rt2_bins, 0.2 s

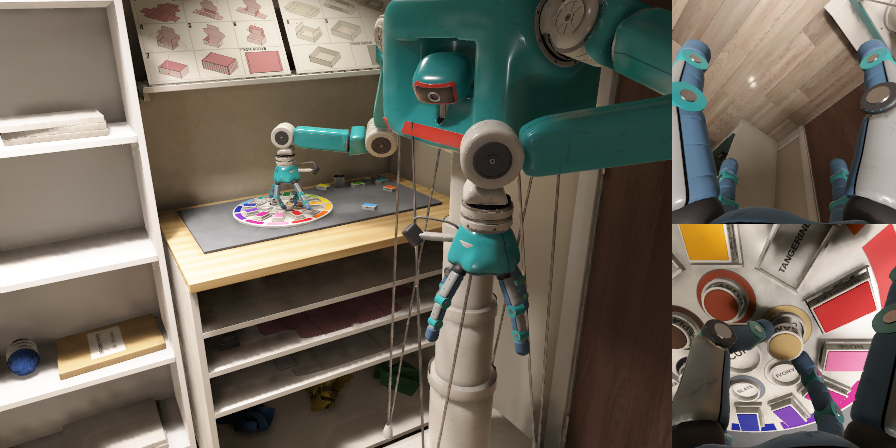R 225 -580 47, 0 0 -100, 95 30 0, 25, tips 0 -20 123, 93 0 111, 0 18 123, -91 0 113. L 344 423 198, 0 0 -100, 0 -100 0, 126, tips 0 73 123, 73 0 123, 0 -73 123, -73 0 123. Base. Camera 753 869 550, -40 -85 -35, -90 44 -4

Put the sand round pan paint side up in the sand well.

0 130 128 126 128 128 128 235 128 128 128 128 128 128 128 128 128 128 128 128 128 128 128 128 128 128 0 128 128 128 128 128 128 128 128 128 128 128 128 128 128 128
